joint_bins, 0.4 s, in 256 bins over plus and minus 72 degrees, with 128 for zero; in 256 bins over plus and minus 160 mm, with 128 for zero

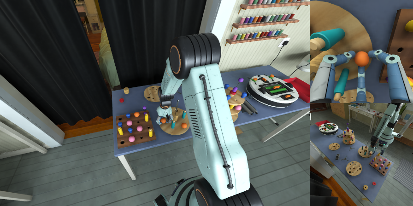R joints 15 36 112 5 25 -65, 424 -124 41, 0 0 -100, 71 71 0, 36, tips 0 -25 147, 23 14 146, -22 13 146. Torso joints 277. Base. Camera 40 170 745, 58 -34 -74, -51 -86 0

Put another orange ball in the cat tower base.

128 128 128 128 128 128 86 128 123 128 131 129 128 124 130 128 128 128 128 128
